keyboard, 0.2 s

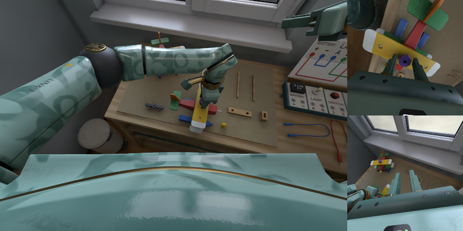R 321 240 388, -36 57 74, 90 1 43, 24. L 120 489 286, -1 100 0, -1 0 100, 41. Base. Camera 1420, 0 91 41, 100 0 0

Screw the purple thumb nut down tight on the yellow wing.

L> a1 s1 x15
